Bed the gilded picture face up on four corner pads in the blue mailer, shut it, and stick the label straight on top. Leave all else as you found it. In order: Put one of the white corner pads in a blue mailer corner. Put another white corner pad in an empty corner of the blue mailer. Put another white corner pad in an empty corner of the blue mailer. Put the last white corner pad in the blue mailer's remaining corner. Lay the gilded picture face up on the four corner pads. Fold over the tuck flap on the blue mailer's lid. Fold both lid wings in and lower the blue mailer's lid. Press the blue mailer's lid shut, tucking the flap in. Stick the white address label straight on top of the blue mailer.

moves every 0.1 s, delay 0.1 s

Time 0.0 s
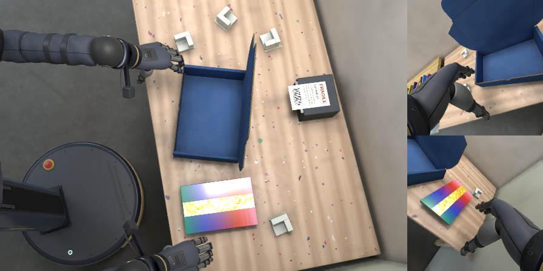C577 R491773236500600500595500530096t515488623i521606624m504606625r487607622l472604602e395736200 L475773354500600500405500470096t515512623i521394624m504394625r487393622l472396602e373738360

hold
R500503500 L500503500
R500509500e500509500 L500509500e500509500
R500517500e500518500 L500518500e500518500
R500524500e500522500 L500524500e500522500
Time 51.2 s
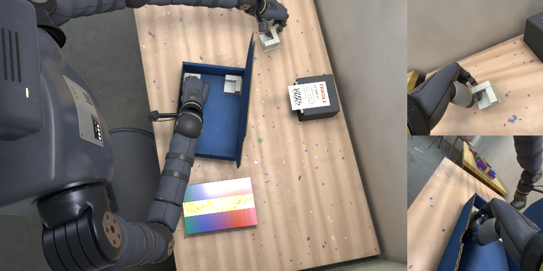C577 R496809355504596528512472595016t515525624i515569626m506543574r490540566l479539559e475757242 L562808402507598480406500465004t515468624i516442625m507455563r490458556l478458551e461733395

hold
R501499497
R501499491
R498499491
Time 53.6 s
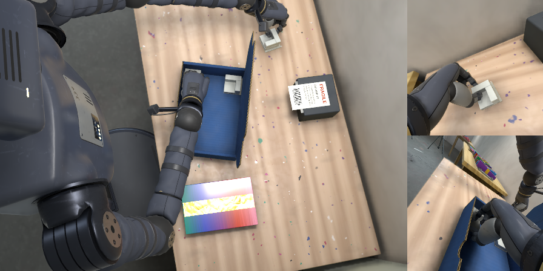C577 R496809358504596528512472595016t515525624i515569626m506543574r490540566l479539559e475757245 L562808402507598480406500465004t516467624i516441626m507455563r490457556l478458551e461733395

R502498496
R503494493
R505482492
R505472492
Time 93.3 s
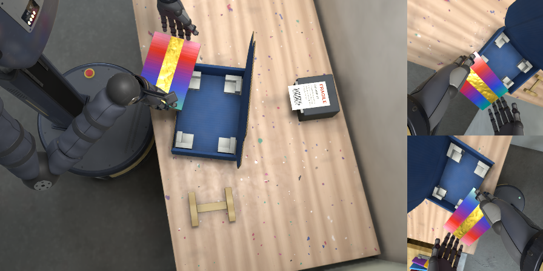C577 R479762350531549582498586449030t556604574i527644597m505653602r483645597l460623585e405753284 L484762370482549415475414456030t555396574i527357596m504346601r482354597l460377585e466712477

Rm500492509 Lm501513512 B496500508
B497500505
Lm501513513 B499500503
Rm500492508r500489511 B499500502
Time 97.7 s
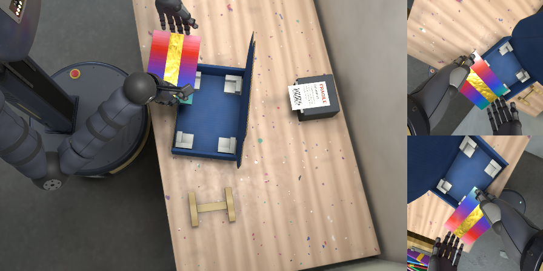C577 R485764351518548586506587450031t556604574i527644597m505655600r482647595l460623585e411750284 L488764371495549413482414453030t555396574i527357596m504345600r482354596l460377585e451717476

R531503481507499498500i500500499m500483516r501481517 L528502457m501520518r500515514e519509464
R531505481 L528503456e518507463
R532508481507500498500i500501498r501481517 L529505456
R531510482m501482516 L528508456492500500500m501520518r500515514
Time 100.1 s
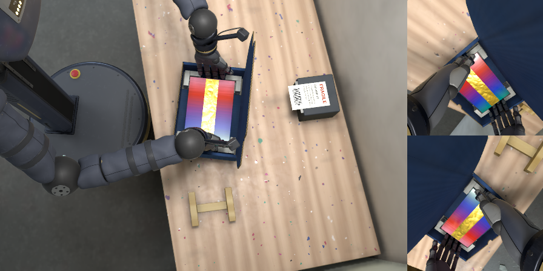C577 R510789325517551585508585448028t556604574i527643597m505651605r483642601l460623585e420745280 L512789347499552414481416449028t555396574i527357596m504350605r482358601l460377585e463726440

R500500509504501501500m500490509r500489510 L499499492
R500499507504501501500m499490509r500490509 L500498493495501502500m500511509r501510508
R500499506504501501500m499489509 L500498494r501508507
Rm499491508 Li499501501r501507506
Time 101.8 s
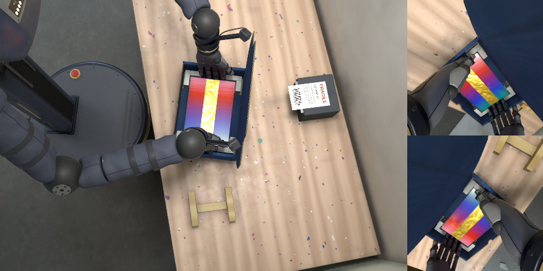C577 R510789325517550585506585448029t556604574i527643597m504652603r482643599l460623585e421745280 L513789347497550414482415451029t555396574i527357597m505349604r483357599l460377585e463726439

R500493504m500497503 L499491496m499503504
R500488504m500497503 L499487496
R500484503r501497504 L499483496m500503503r500503503
R500476503m500497503e503495494 L499475496m500505505r500503503
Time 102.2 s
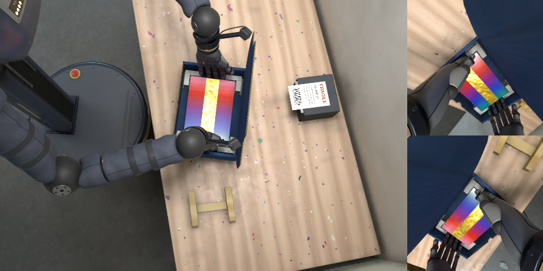C577 R510786326517550585506586448030t556604574i527643597m504653602r483644598l460623585e421745280 L513787347497550413482415451030t555396574i527357597m504347603r482356598l460377585e463726440

R499469503r500497504e505493492 L499468496
R499474505498496497500r500497503 L499467496500505497500m500503503
R499486506494491493500m500497504r500496504 L499471496503511492500
R499494507492488491500 L499474496504514490500r501502503
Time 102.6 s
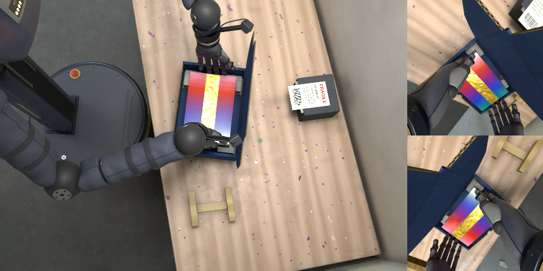C577 R510776326516551584508584447030t556604574i527643597m504653602r483645598l460623585e423743277 L513775347495551414479415451029t555396574i527357597m504347603r482356598l460377585e466722442

R499496507491487490500r501498502 L499475496505515490500e510482501
R498497505491487490500m500501499r500502498 L499476498506515490500m500499498r500498498e510481501
R498498505491488491500m500503497r500503497 L498477498506515490500m500497497r500497497e509483500
R498498505491488491500r499503497 L497478497505515491500e508485499
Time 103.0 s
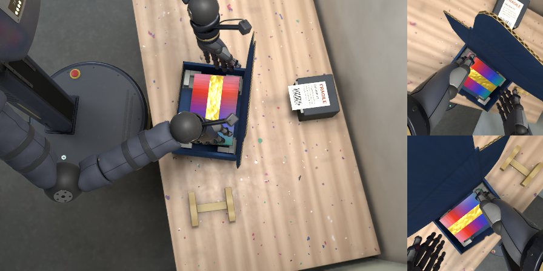C577 R509775328509561579530574440028t556604574i527643597m504651605r483642601l460623585e423741275 L512765345486559420456424452028t555396574i527357597m504350605r483358601l460377585e470715443

R499497505491488491500 L497477496506515491500e508484498
R498497504490488491500m500500499 L496477495506515491500r500499498e508484496
R498497505490487491500m500501499 L496478495506515491500e508483496
R498497505491487491500m500500499 L495478494506515492500
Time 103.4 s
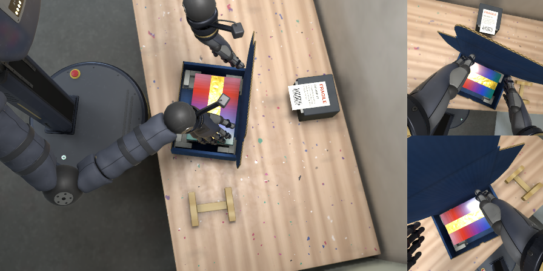C577 R508774330504571571550560437030t556604574i527643597m504653603r482645598l460623585e423740274 L510756344478568430436435458030t555396574i527357597m504347602r483355598l460377585e473708442

R498497504492487491500 L495478494506515492500r499499498
R497498504491488491500 L495478494506515492500
R497498504491488491500 L494479494506515492500
R497497504491487491500 L494479493506516492500
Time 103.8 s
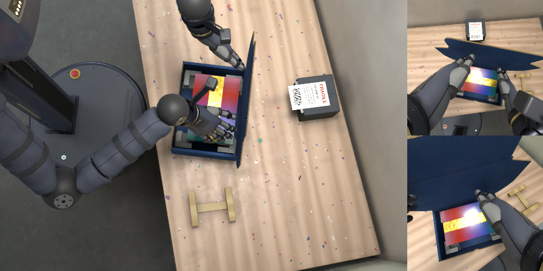C577 R508774331501579561569544442030t556604574i527643597m504653602r482645598l460623585e423739272 L508747342472577442421448469030t555396574i527357597m504347602r482357601l460377585e476701439

R496497504492487491500 L494479493506516492500r500497497
R496497504492487491500 L494479492506516492500
R496498503491487491500 L495479492506516493500r500497496
R497498504492487491500 L496479491506516493500r500498497e505479489
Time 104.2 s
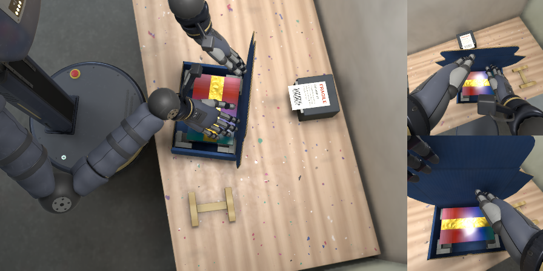C577 R506773333502586550584526452030t556604574i527643597m504653602r482645598l460623585e422737269 L505738340470585456410460485030t555396574i527357597m504347602r482356599l460377585e478694436

R496498503492487491500 L498480490506516493500r500499499
R496497503492487491500 L505488491506516493500r500501500
R496497503492487491500 L513497491505516493500r500501501
R496498503492487491500 L516506494505516493500
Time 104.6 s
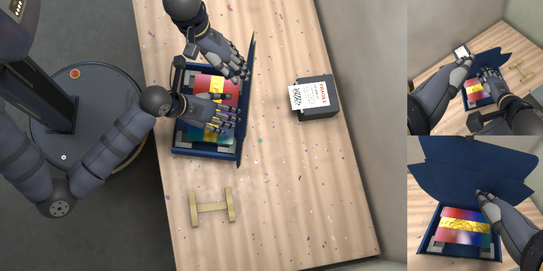C577 R505772334505592539594509467030t556604574i527643597m504653602r482645598l460623585e421736266 L505731336471591472404471504030t555396574i527357597m504347602r482354597l460377585e480686431

R496498503492487490500e497493492 L517510496505516493500
R496498504492487490500 L516513497505516494500
R496498503492487491500 L514513498504516494500
R497498502492487491500 L509509499503511495500
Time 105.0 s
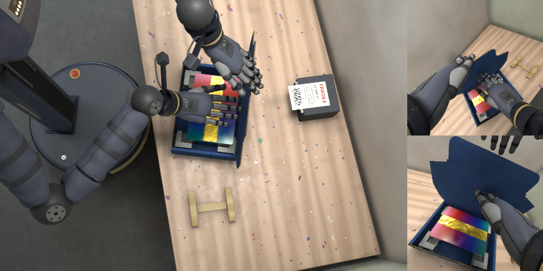C577 R503771335512595529599492487030t556604574i527643597m504653602r482645598l460623585e420734263 L513735335475596486406479526030t555396574i527357597m504347602r482355597l460377585e480686427

R498497502493487490500
R500497502493487490500
R501499501493488490500
R503499500493488490500 L500500500
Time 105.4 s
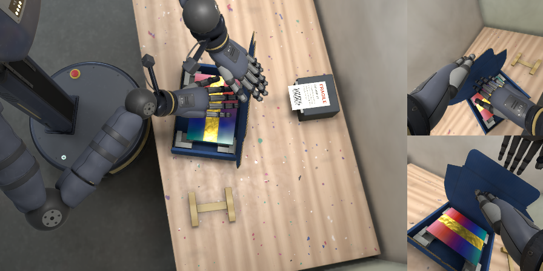C577 R503770335520596521597478508030t556604574i527643597m504653602r482645598l460623585e418731260 L515737334478597491408482534030t555396574i527357597m504347602r482355597l460377585e480687426

R503500500493487491500
R502500500495491494500
R501500500498497497500
hold
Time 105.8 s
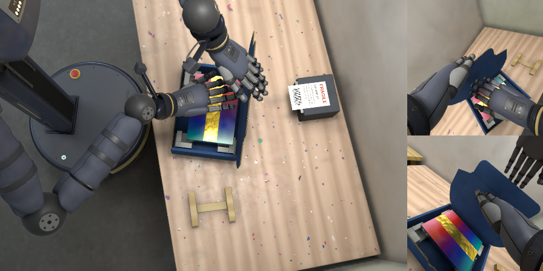C577 R504770335529594516591468526030t556604574i527643597m504653602r482645598l460623585e418729257 L515737334478597490408482534030t555396574i527357597m504347602r482355597l460377585e480687426

R499500500500500500500
L499499501
R500500499503505503500 L492494504498495502500
R500500497507511506500 L483487509496488503500
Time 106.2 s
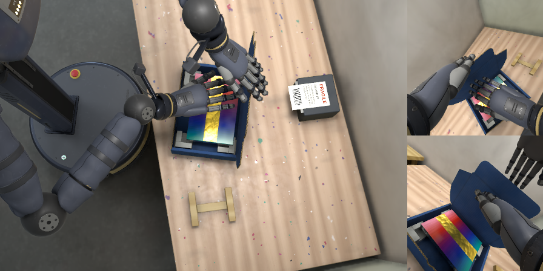C577 R504770335530594516591467527030t556604574i527643597m504653602r482645598l460623585e418729257 L515737335478597490408482534030t555396574i527357597m504347602r482355597l460377585e480687426

R499501496508514508500 L477486513494484504500
R499501496509514509500e500504504 L476490515494484505500e499498521
R500501496509514509500e500503504 L481502515494484506500
R501501495509514508500e499505505 L489513514494484506500
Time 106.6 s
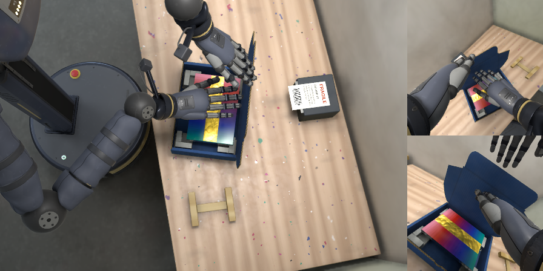C577 R504770334523595522597475506030t556604574i527643597m504653602r482645598l460623585e417732259 L506732339476594478404479516030t555396574i527357597m504347602r482355597l460377585e480686434

R501502495509514508500 L496521512494485507500
R501502495509514508500 L502523510494485507500
R501502495509514508500 L504523508493485506500
R501502496509514508500 L504523506493485506500
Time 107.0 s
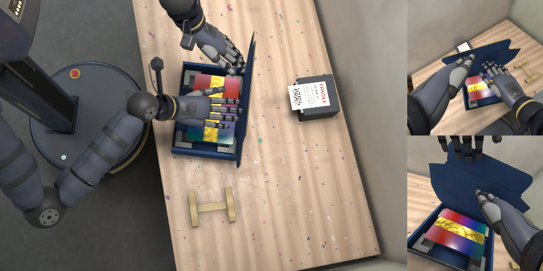C577 R504771332517594531598488483030t556604574i527643597m504653602r482645598l460623585e416734262 L504740344474589464405470496030t555396574i527357597m504347602r482355597l460377585e478693440

R501502496509513508500 L505522505494485507500
R502502495510513509500 L506522505494485507500
R503503495510513509500 L506521505493486507500
R503503495510514508500 L505520504493486507500
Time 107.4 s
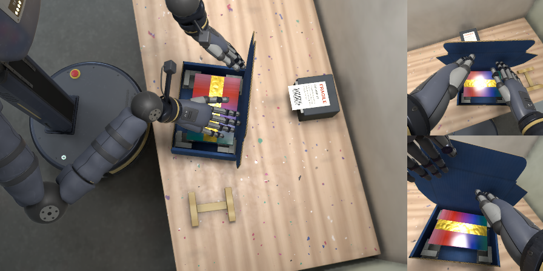C577 R504772330513590541593504463030t556604574i527643597m504653602r482645598l460623585e416737264 L506749346475583449411460478030t555396574i527357597m504347602r482355597l460377585e475701443

R502502496510514508500 L505520504493485508500e494513504
R502502497510513508500 L505520504493485508500
R503502496510512508500 L506519504494486508500
R504503496510513508500e503502504 L505518503494486508500
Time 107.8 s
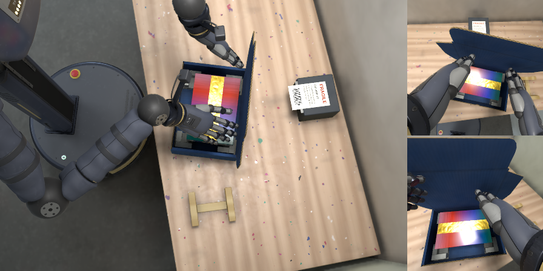C577 R505773329512584552582522447030t556604574i527643597m504653602r482645598l460623585e416739267 L509757347478574436423447465030t555396574i527357597m504347602r482355597l460377585e472707445

R504503496510513509500e503502504 L505517503493485508500
R503502496510512509500 L505518503494485508500
R503502497511512509500 L505518503494486508500
R503503497511513508500 L504517502494486508500
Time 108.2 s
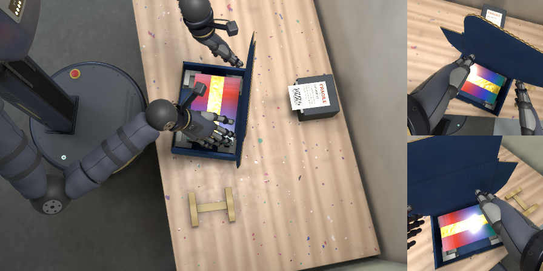C577 R507774328512577563567540438030t556604574i527643597m504653602r482645598l460623585e417740269 L511765348485565426439434455030t555396574i527357597m504347602r482355597l460377585e469714446

R504503497510513508500 L504517502494486508500
R504502497510512509500 L504516502494486508500
R504502497511511509500 L503516502494485509500
R504503497511511509500 L504515502494486509500
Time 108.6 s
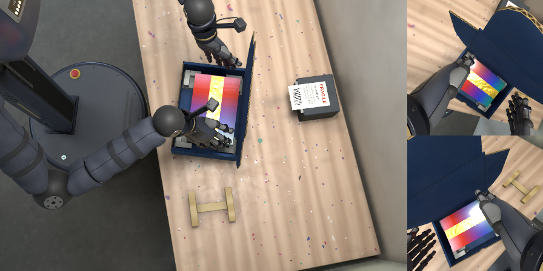C577 R509774327516568572549558435030t556604574i527643597m504653602r482645598l460623585e418742272 L513772348493556418458424451030t555396574i527357597m504347602r482355597l460377585e466720445

R503503497511512510500 L503510501496491506500
R504502497511512510500 L501504501498496502500
R504503497511511510500 L500500500
R503504498510510509500
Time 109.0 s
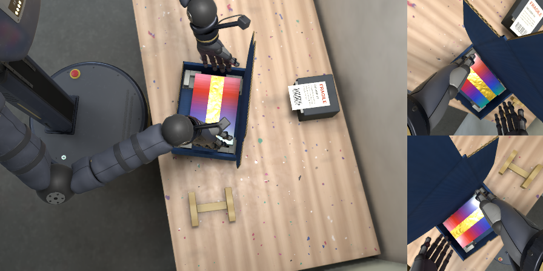C577 R511775326520557579528574439030t556604574i527643597m504653602r482645598l460623585e419743275 L515776349501551414472417451030t555396574i527357597m504347602r482355597l460377585e464723445

R501503499507507506500
R500501499503503503500
hold
hold
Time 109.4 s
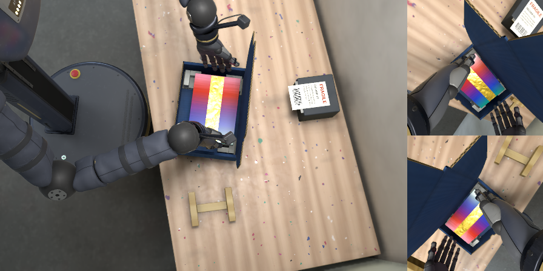C577 R512776325523551583514583446030t556604574i527643597m504653602r482645598l460623585e419744277 L515776349501551414472417451030t555396574i527357597m504347602r482355597l460377585e464723445

R500507501 L500507500
R501515501 L500515500e500502497
R501519501 L500519500501501500500
R501517501499500500500 L500517499
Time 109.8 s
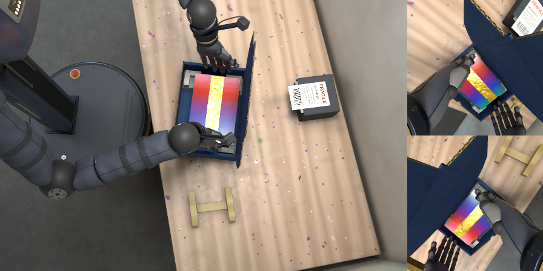C577 R512779325523551583514583446030t556604574i527643597m504653602r482645598l460623585e419745278 L515779349501551414472418451030t555396574i527357597m504347602r482355597l460377585e464724444

R500511502 L499511498
R500504503
R500499504501500500500 L500499498499500500500
R500498504503500500500 L500498497497500500500
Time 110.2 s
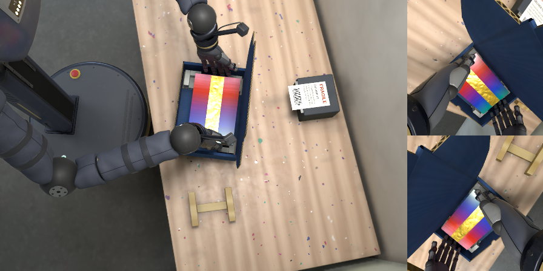C577 R512784326523551583514582445030t556604574i527643597m504653602r482645598l460623585e419746280 L515784348500551414471418451030t555396574i527357597m504347603r482355597l460377585e463725442

R501498503504500499500 L500498497497499501500
R501498504503500499500m500499502 L499498497497499501500m501500499
R500498505503500500500m500499502 L499498495496500500500r500501501
R500498505504500500500m501498503 L499498495496501500500m501502502
